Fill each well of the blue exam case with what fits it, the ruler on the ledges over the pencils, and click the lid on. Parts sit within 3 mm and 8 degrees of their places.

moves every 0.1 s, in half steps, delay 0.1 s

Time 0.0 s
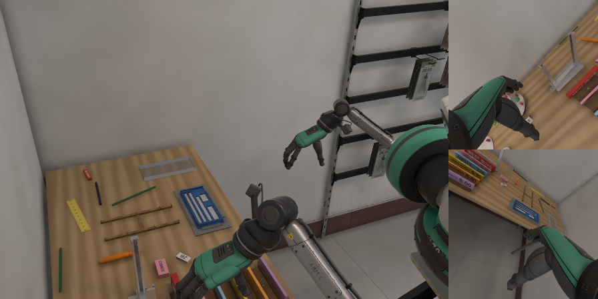C530 R567681549500600500401500486096t515488623i521606624m504606625r487607622l472604602e658673526 L495653385500600500599500515096t515512623i521394624m504394625r487393622l472396602e574645337

hold
B502498497
B506492489
B512484478
B518476466
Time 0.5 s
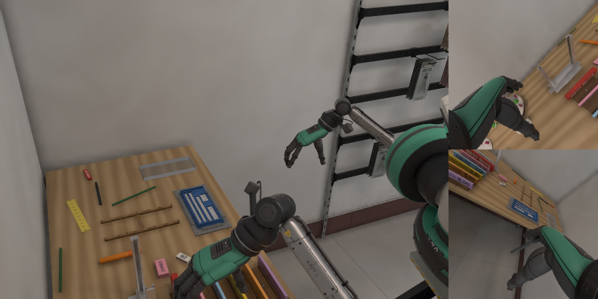C530 R569681553499600500401499489096t515488623i521606624m504606625r487607622l472604602e659673528 L492652391499600500599501512096t515512623i521394624m504394625r487393622l472396602e569645342

B524468455
B528461445
B532455437
B535450431
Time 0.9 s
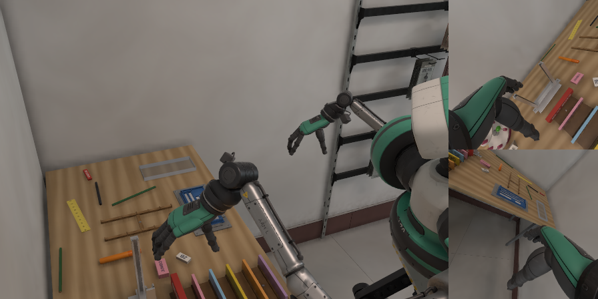C530 R576681578500600500400500504096t515488623i521606624m504606625r487607622l472604602e661673538 L476653428500600500600500497096t515512623i521394624m504394625r487393622l472396602e545645368

B538445425
B539442421
B540441418
B541440417
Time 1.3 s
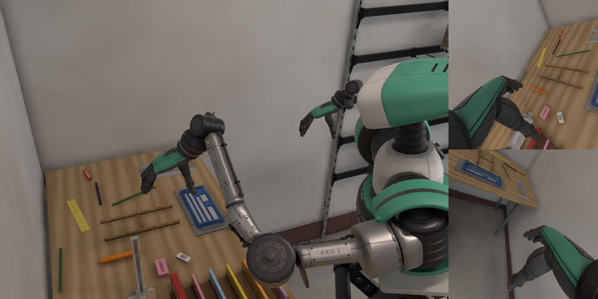C530 R594681611500600500403500526096t515488623i521606624m504606625r487607622l472604602e668673553 L463653488500600500597500475096t515512623i521394624m504394625r487393622l472396602e517645413

B541441418
L503498499 B539443421
B537447426
B534451432
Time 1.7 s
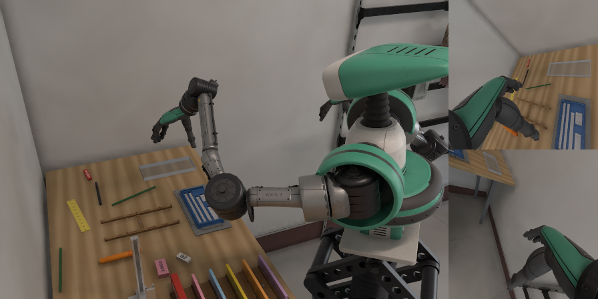C530 R619682640500600500412500547096t515488623i521606624m504606625r487607622l472604602e679673566 L464653549500600500589500454096t515512623i521394624m504394625r487393622l472396602e499645464

B531456440
B526463448
B522471458
B516478468
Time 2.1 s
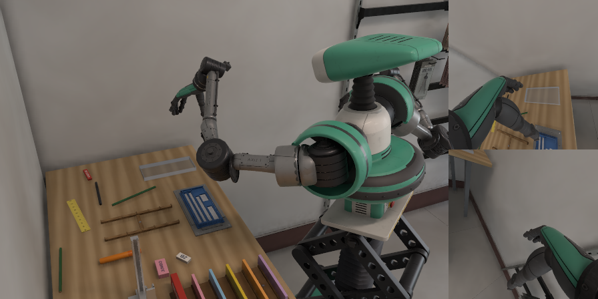C530 R640682656500600500420500560096t515488623i521606624m504606625r487607622l472604602e688673574 L473653591500600499580500440096t515512623i521394624m504394625r487393622l472396602e495645500

R500494493 B511486480
hold
hold
hold
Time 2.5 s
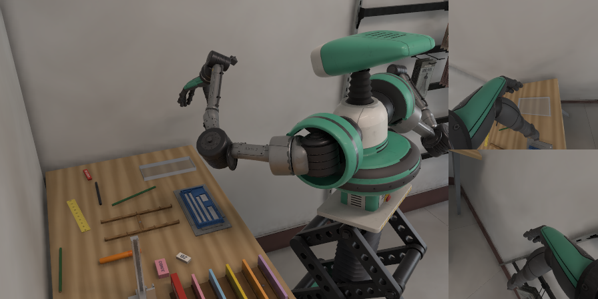C530 R645682658500600500422500563096t515488623i521606624m504606625r487607622l472604602e690673575 L476653599499600500578500438096t515512623i521394624m504394625r487393622l472396602e494645508

hold
hold
hold
Lm500501500
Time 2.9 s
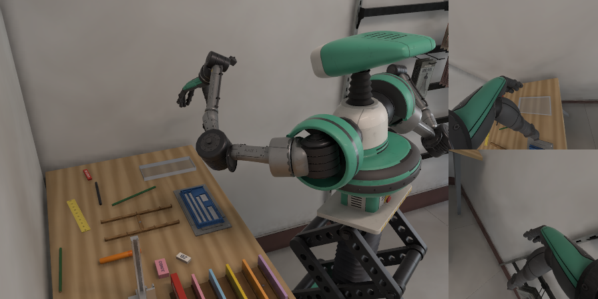C530 R645682658500600500422500563096t515488623i521606624m504606625r487607622l472604602e690673575 L476653599500600500578500438096t515512623i521394624m504394625r487393622l472396602e494645508

Li498500500m500515500r500508501l500502501
Li496500500m500547485r500538496l502520507
Li495500500m501555465r502563471l505552498
Lm502542453r502554450l507562471
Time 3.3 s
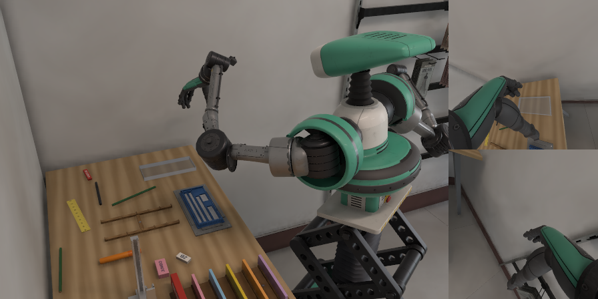C530 R645681658500600500422500563096t515488623i521606624m504606625r487607622l472604602e690673575 L476653599500600500578500438081t515512623i517394624m504439611r487433616l474420609e494645508

Li498500500m502518464r502527451l505542452
Lr501505473l502513461
Ll500500484
Lr501500498l501500498
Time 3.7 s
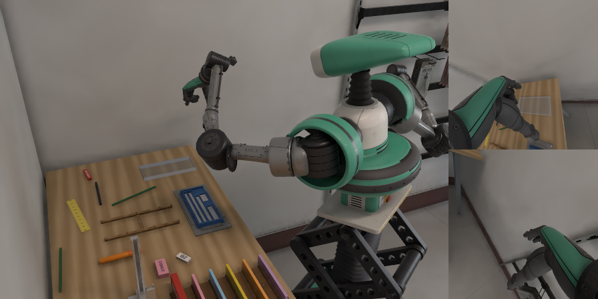C530 R645681658500600500422500563096t515488623i521606624m504606625r487607622l472604602e690673575 L476653599500600500578500438072t515512623i516395624m506457575r490460568l478461562e494645508

L492506493t500495501i500505501r500500498l501500497
L478518482501502498500t500489501i500511501
L457536466504506498500t500488501i500511501l500499498
L438554452505508496500t500489500i500512496
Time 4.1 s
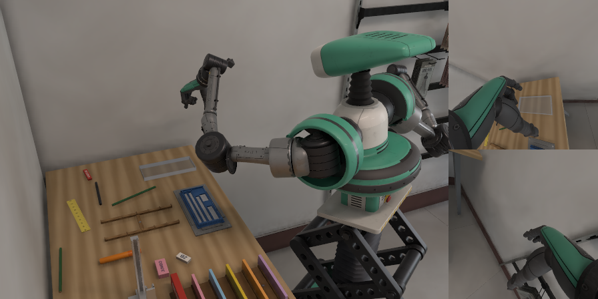C530 R645681658500600500422500563096t515488623i521606624m504606625r487607622l472604602e690673575 L471656595500600501577500436057t515502624i516405625m506457575r490460566l479461560e493648504

L423568441506508494500t500490494i500513487
L415576435507508492500t500488487i501514483
L413580431507510492500t501489483i501511487
L411580430506510494500t501491487i501510494
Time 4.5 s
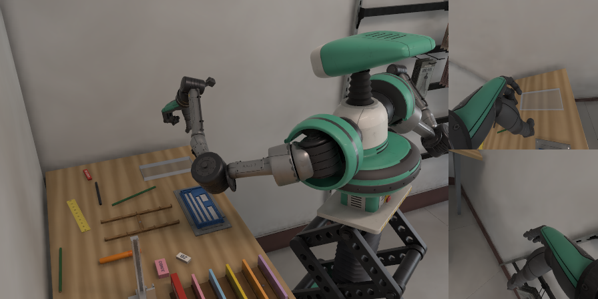C530 R645681658500600500422500563096t515488623i521606624m504606625r487607622l472604602e690673575 L455672583505600505573499431033t516487613i516423609m506457575r490460566l479461560e491657488

L410580432506508494500t501489494i501510499e502520437
L412582433507506495500t500489498i500505500
L415586435506508497500t501490499i501505500
L419590437507508495500t499501499i500502499m500500499
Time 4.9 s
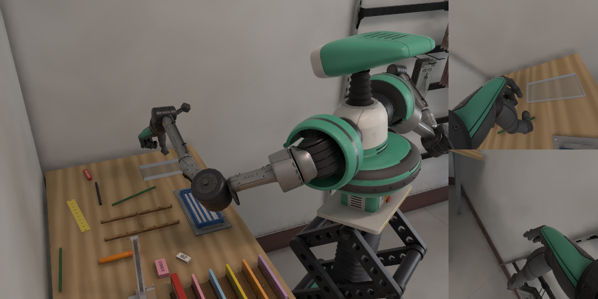C530 R645681658500600500422500563096t515488623i521606624m504606625r487607622l472604602e690673575 L437689569510599508568500427016t517475607i517431608m506457575r490460566l479461560e492661477

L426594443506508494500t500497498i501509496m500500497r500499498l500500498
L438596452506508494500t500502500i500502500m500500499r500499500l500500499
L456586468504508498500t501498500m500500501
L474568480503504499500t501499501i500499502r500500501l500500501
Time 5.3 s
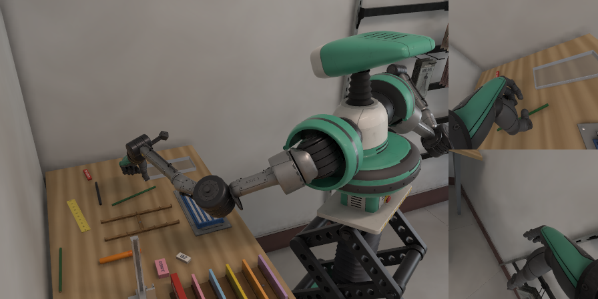C530 R645681658500600500422500563096t515488623i521606624m504606625r487607622l472604602e690673575 L423710558515598512563500423014t517474606i518435607m506457574r490459566l478461559e494664478

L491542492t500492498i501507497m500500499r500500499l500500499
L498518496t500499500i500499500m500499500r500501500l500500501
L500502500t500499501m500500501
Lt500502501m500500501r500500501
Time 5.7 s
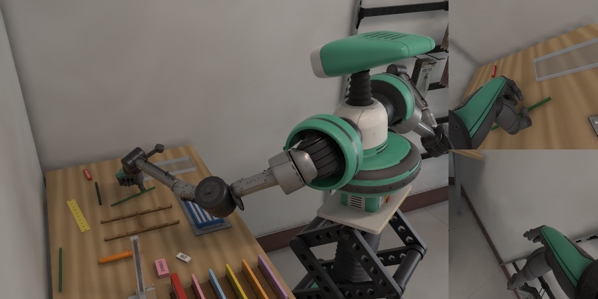C530 R645681658500600500422500563096t515488623i521606624m504606625r487607622l472604602e690673575 L423714558515598512563500423011t517471606i518436607m506456574r490460566l478461560e495666479

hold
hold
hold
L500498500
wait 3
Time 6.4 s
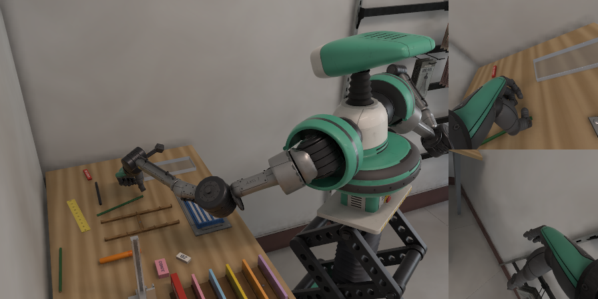C530 R645681658500600500422500563096t515488623i521606624m504606625r487607622l472604602e690673575 L423714558515598512563500423012t517472606i518434607m506457574r490460566l478461560e495666479

L496486491
L490476478
L478474455500498500500
L471486435500498500500
L465498424500498500500
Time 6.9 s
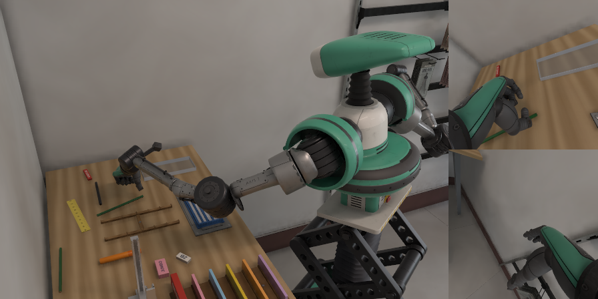C530 R645681658500600500422500563096t515488623i521606624m504606625r487607622l472604602e690673575 L420709551514598512564500423012t517472606i518434607m506457574r490460566l478461560e494664475

L466510427500498500500
L475520448
L485524470
L495518488
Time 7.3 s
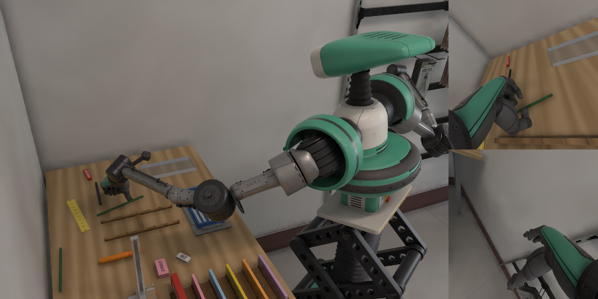C530 R645681658500600500422500563096t515488623i521606624m504606625r487607622l472604602e690673575 L414712539514598512565500424012t517472606i518434607m506457574r490460566l478461560e494664473

hold
hold
hold
L497500501
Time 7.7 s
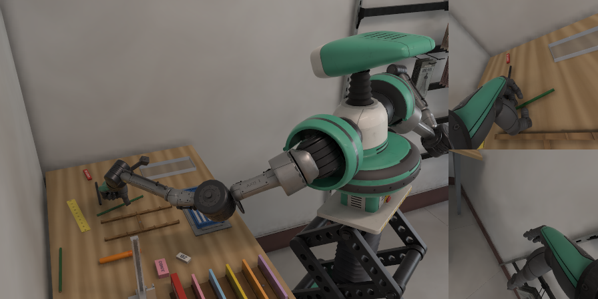C530 R645681658500600500422500563096t515488623i521606624m504606625r487607622l472604602e690673575 L413714538514598512565500424012t517472606i518434607m506457574r490460566l478461560e494664472

L494504503
L491506504
L491506504
L492506502499502502500
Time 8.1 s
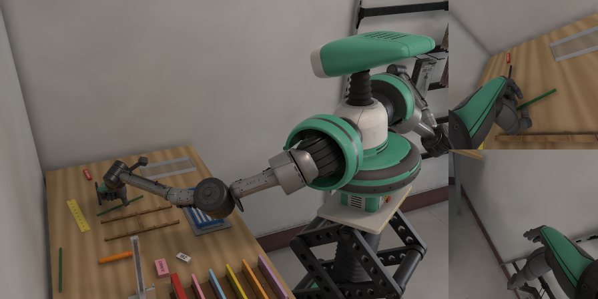C530 R645681658500600500422500563096t515488623i521606624m504606625r487607622l472604602e690673575 L412715538514598512565500424012t517472606i518434607m506457574r490460566l478461560e493663475

L492508502
L494508503
L498510503
L500512500
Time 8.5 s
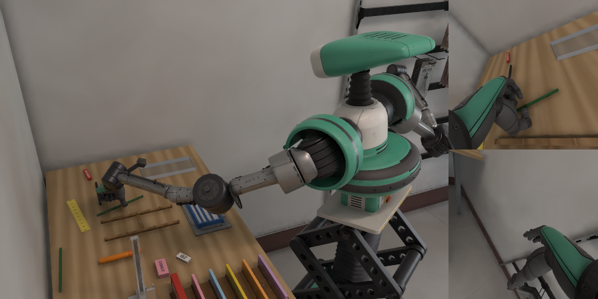C530 R645681658500600500422500563096t515488623i521606624m504606625r487607622l472604602e690673575 L411717539514598511564500423012t517472606i518434607m506457574r490460566l478461560e493663478

L499512497
L500512500
L500510500
L500510500
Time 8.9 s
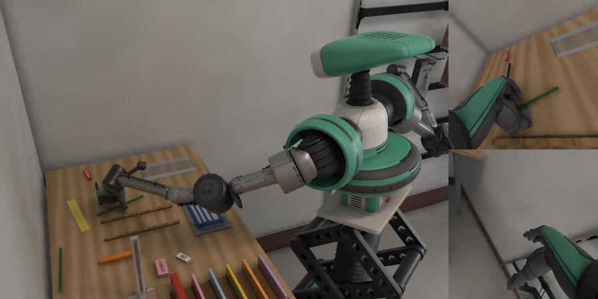C530 R645681658500600500422500563096t515488623i521606624m504606625r487607622l472604602e690673575 L411719539514598511564500423012t517472606i518434607m506457574r490460566l478461560e493663479

L500512500
L500512500
L500510500
L500510500
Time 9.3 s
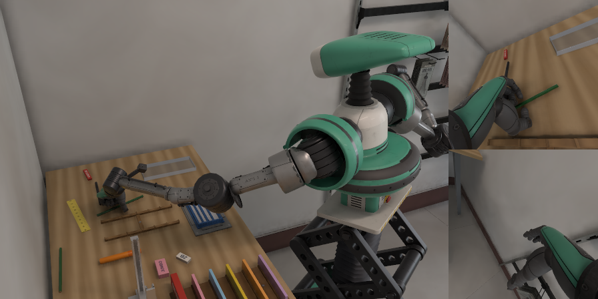C530 R645681658500600500422500563096t515488623i521606624m504606625r487607622l472604602e690673575 L410722539514598512564500423012t517472606i518434607m506457574r490460566l478461560e493663480

L500512500
L500498500t500500501
L500498500
hold
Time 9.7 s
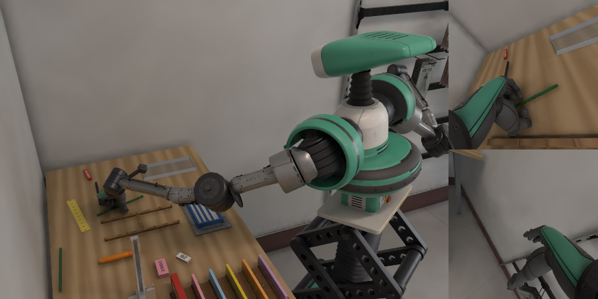C530 R645681658500600500422500563096t515488623i521606624m504606625r487607622l472604602e690673575 L411722539514598511564500423012t517472606i518434607m506457574r490460566l478461560e493663481

hold
L501500498
hold
Lt500495500i500505500
hold
Li500505500
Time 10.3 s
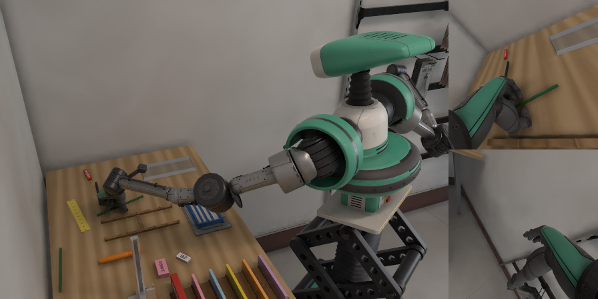C530 R645681658500600500422500563096t515488623i521606624m504606625r487607622l472604602e690673575 L411722539514598511564500423007t517469606i518437608m506457574r490460566l478461560e494663480

Li501505500
Lt500499500i501505500
Lt500499500i501505500
Lt500497500i500505500
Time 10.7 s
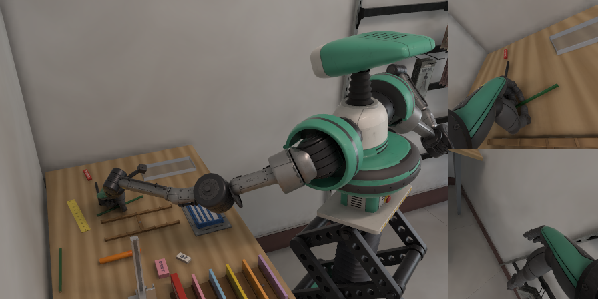C530 R645681658500600500422500563096t515488623i521606624m504606625r487607622l472604602e690673575 L411722539514598511564500423001t518466606i519443608m506457574r490460566l478461560e494663480

Lt500497500i500505500
Lt500497500i500505500
Lt500501500i500501500
Lt500499498i500502498m500500499r500500499l501500499
L500502500t501497498i501503497m500500497r500500497l501500497
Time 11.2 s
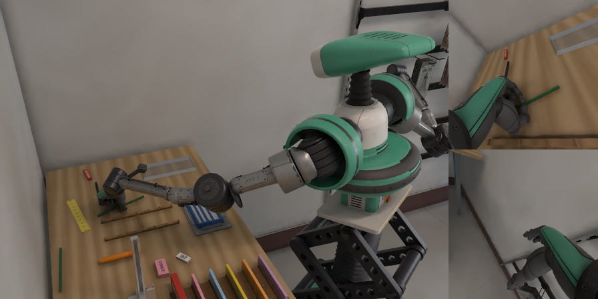C530 R645681658500600500422500563096t515488623i521606624m504606625r487607622l472604602e690673575 L411722539514598511564500423000t517465606i519446608m506457574r490460566l478461560e494663480

L500502500
Lt500496499i500503499m500500497r500500497l501500497
L500502500i500503499m500500497r500500497l501500497
Lm500500497
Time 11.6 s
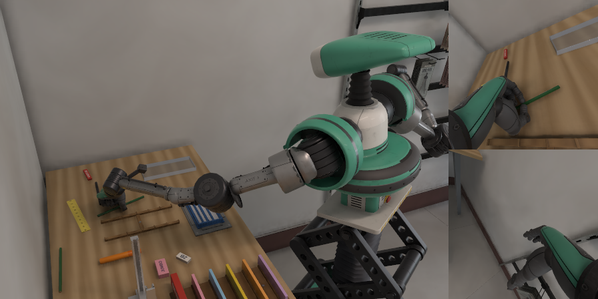C530 R645681658500600500422500563096t515488623i521606624m504606625r487607622l472604602e690673575 L411722539514598511564500423000t518464606i519447607m507457570r490460562l479461556e493663481

Lm500500497r500500497l500500498
hold
Lm500500497r500499498l500499498
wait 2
L503482499m500499499r499499499l500499499
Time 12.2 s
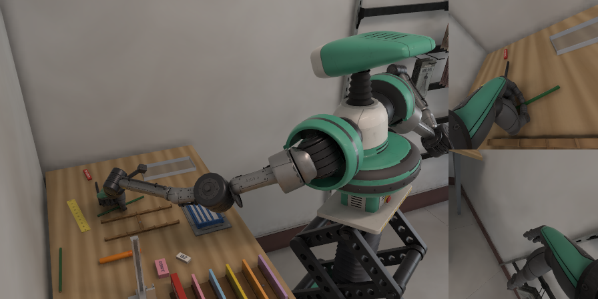C530 R645681658500600500422500563096t515488623i521606624m504606625r487607622l472604602e690673575 L410722539514598511564500423000t518464606i519447607m507456566r490459559l479460553e493663481

L510462499500498500500
L525444496502488501500
L545440494500476500500i501504498r500499499
L565450491501460498500
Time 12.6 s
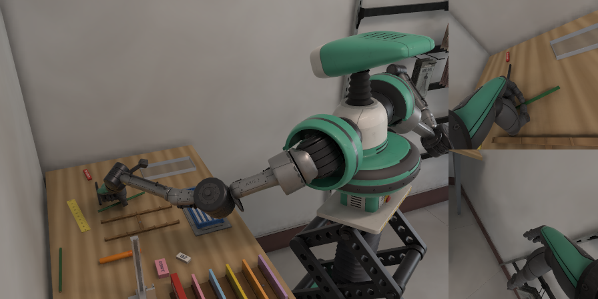C530 R645681658500600500422500563096t515488623i521606624m504606625r487607622l472604602e690673575 L414714538512598512568501427000t517464606i519447608m507456565r490459558l478459552e495665468

L580462493501448498500
L598474494502440497500
L615480493502436497500
L626490490501438498500
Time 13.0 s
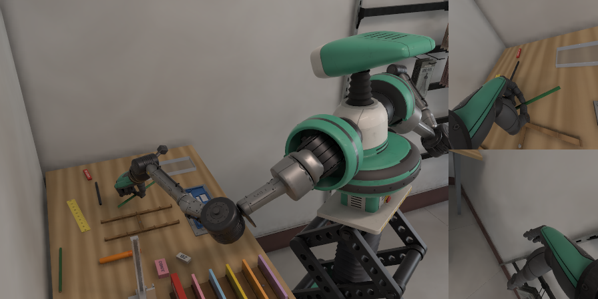C530 R645681658500600500422500563096t515488623i521606624m504606625r487607622l472604602e690673575 L431706537507598517591501458000t517464606i519447608m507456565r490458557l478459552e502665448

L631496490499442497500
L628506491499440497500
L623514491499436497500
L606520492499434497500
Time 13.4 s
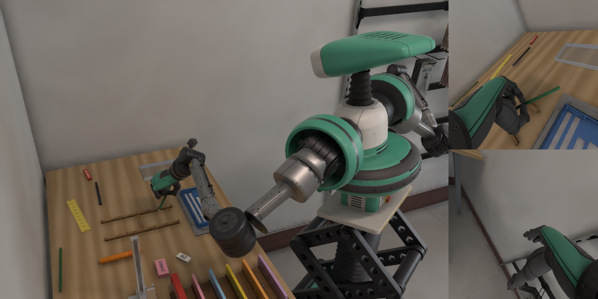C530 R645681658500600500422500563096t515488623i521606624m504606625r487607622l472604602e690673575 L457706534499598519600501500000t517464606i519447608m507456565r490458557l478459552e507668443

L580524493499438497500
L552530498498454499500
L532534500498476499500
L516528500
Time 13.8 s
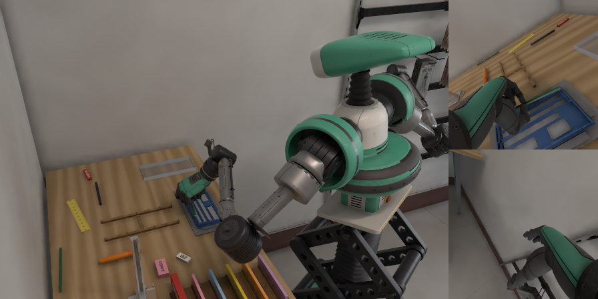C530 R645681658500600500422500563096t515488623i521606624m504606625r487607622l472604602e690673575 L472711533492598518593501536000t517464606i519447608m507456565r490458557l478459552e510677450

L507514500499498497500
hold
hold
hold
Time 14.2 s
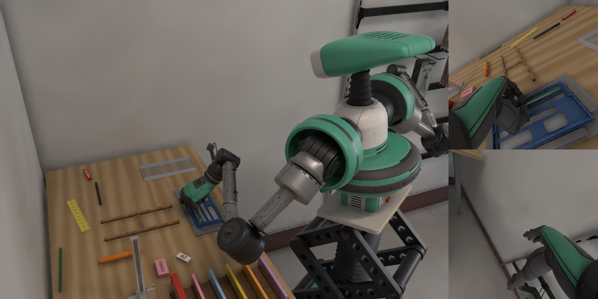C530 R645681658500600500422500563096t515488623i521606624m504606625r487607622l472604602e690673575 L473714533493598518593500538000t517464606i519447608m507456565r490458557l478459552e510678450

hold
L498500499
L498504499500498500500e496496502
L496508500500496500500
L495510501500496500500
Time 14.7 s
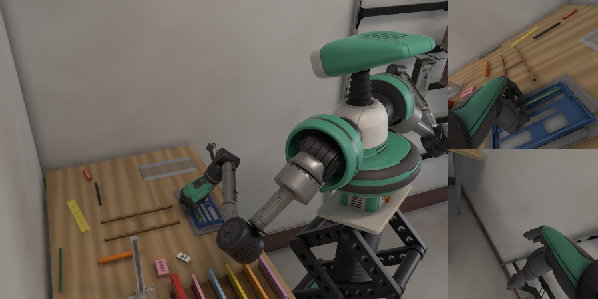C530 R645681658500600500422500563096t515488623i521606624m504606625r487607622l472604602e690673575 L473715533493598518592500539000t517464606i519447608m507456565r490458557l478459552e510678450

L495512501500496500500
L497512501
L500512500500498500500
L501510498
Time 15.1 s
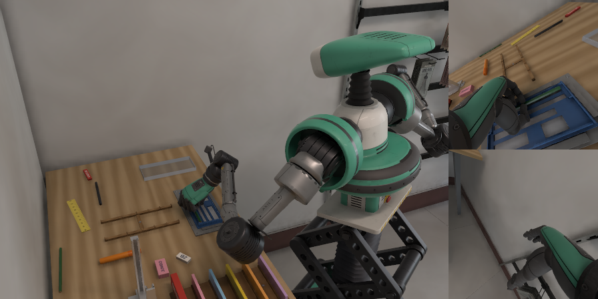C530 R645681658500600500422500563096t515488623i521606624m504606625r487607622l472604602e690673575 L472717534492598518591500541000t517464606i519447608m507456565r490458557l478459552e510679451

L500500500
Lt501497499
L500500500
hold
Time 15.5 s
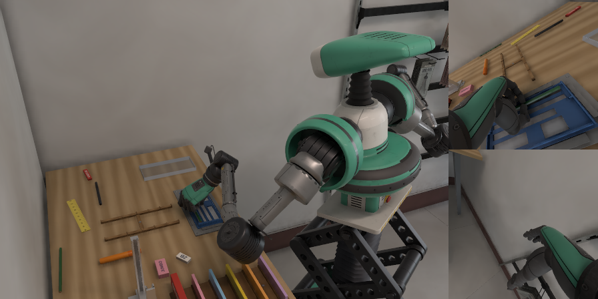C530 R645681658500600500422500563096t515488623i521606624m504606625r487607622l472604602e690673575 L472717534492598518591500541000t518464606i519447608m507456565r490458557l478459552e510679451

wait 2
L500496500
L500494500
L500494500500502500500
L502498501500504500500
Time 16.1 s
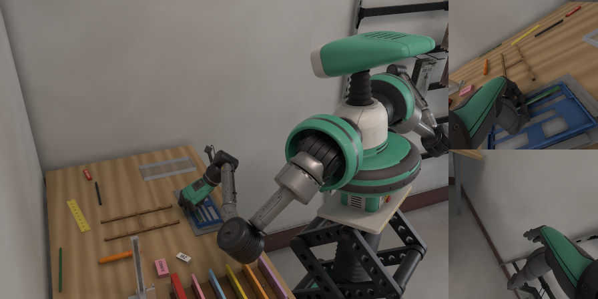C530 R645681658500600500422500563096t515488623i521606624m504606625r487607622l472604602e690673575 L472717533493598517591500541000t518464606i519447608m507456565r490458557l478459552e510679451

L502500501500504500500
hold
hold
hold
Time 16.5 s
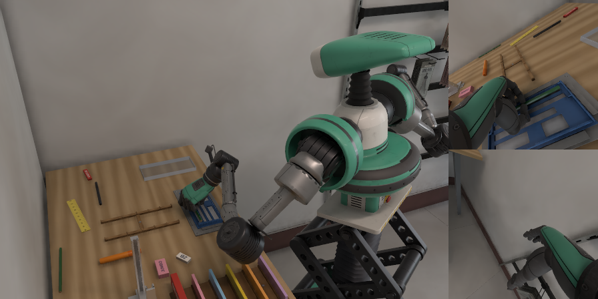C530 R645681658500600500422500563096t515488623i521606624m504606625r487607622l472604602e690673575 L472717534493598518592500539000t518464606i519447608m507456565r490458557l478459552e510678451

L498498499
L498502499500502500500
L498506499
L500512500
L500512500
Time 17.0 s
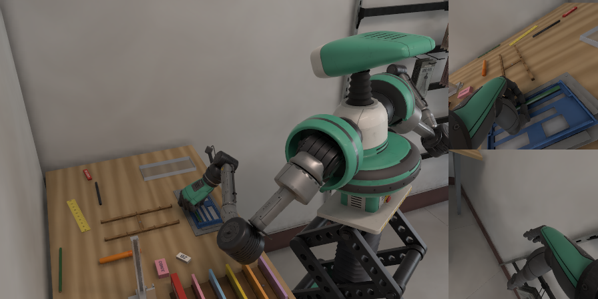C530 R645681658500600500422500563096t515488623i521606624m504606625r487607622l472604602e690673575 L472717533493598518592500538000t518464606i519447607m507456565r490458557l478459552e511678450

L500498500
hold
hold
hold
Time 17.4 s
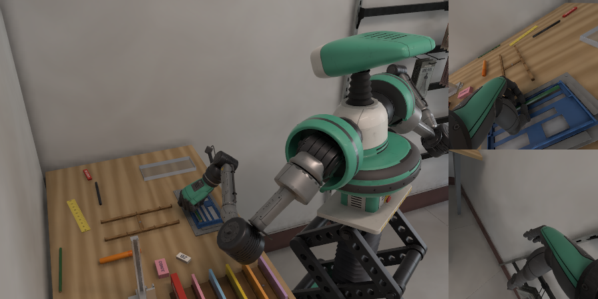C530 R645681658500600500422500563096t515488623i521606624m504606625r487607622l472604602e690673575 L472717534493598517592500538000t518464606i519447608m507456565r490458557l478459552e510678450

hold
hold
L502498501
L502494501
hold
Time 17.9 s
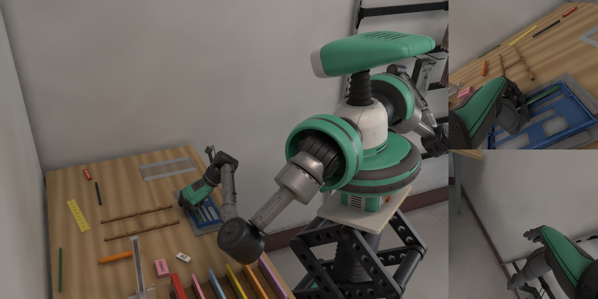C530 R645681658500600500422500563096t515488623i521606624m504606625r487607622l472604602e690673575 L472717534493598518592500538000t518464606i519447608m507456565r490458557l478459552e510678450

L503496499500502500500
hold
L500500500500502500500
hold
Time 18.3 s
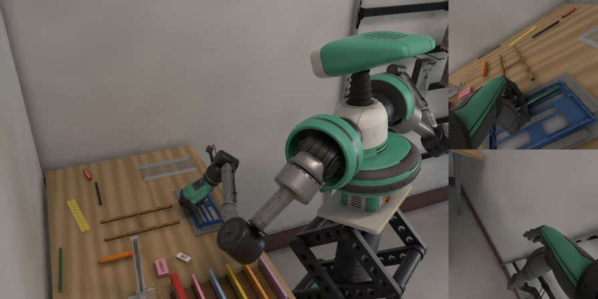C530 R645681658500600500422500563096t515488623i521606624m504606625r487607622l472604602e690673575 L472717534493598518593500537000t518464606i519447608m507456565r490458557l478459552e510678450

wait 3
L498500499
L498506499
L498510499
L500512500
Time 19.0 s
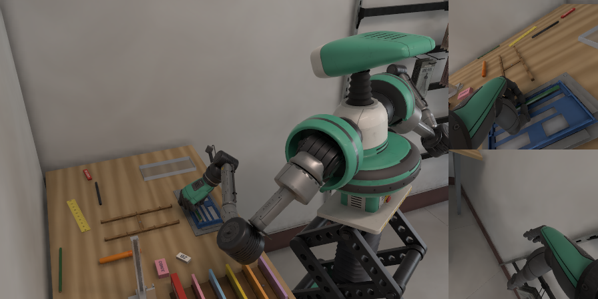C530 R645681658500600500422500563096t515488623i521606624m504606625r487607622l472604602e690673575 L472717534493598518593500537000t518464606i519447608m507456565r490458557l478459552e511678450

L500500500
hold
hold
hold
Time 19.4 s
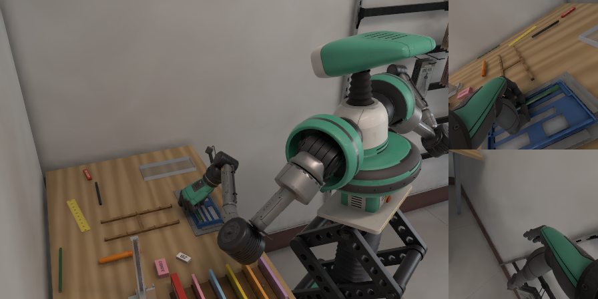C530 R645681658500600500422500563096t515488623i521606624m504606625r487607622l472604602e690673575 L472717534493598518593500537000t518464606i519447608m507456565r490458557l478459552e511678450

hold
hold
L500500500t500497499i500502499
Lt500499500i500501500
Lt500501500i500499500
